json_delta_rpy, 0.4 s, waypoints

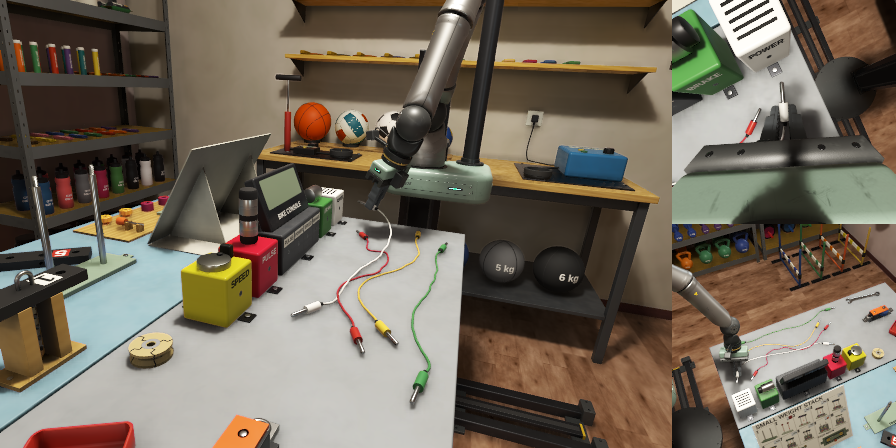R 401 -76 70, -16 -37 -92, -93 37 1, 12. Base. Camera 1398 118 347, -91 -26 -32, -29 95 5

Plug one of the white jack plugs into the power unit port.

{"arm": {"position": {"x": -17.6, "y": -26.6, "z": -16.2}, "rotation": {"roll": 0.2, "pitch": -0.1, "yaw": 17.0}, "grip": 0.00}, "base": {"forward": 0.0, "left": 0.1, "turn_left": 0.0}}
